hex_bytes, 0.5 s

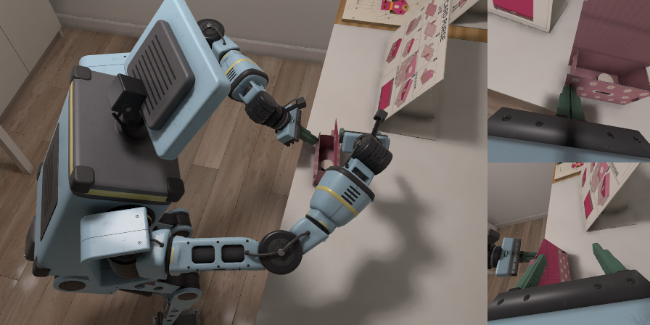R 229 1099 805, 4 64 77, 99 9 -13, 88. L 110 1226 888, 71 70 -8, -14 3 -99, 1. Base. Camera 2050, -7 83 55, 100 8 0

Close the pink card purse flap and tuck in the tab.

7AE7408468157F580F336800800800800800800FFF800800800
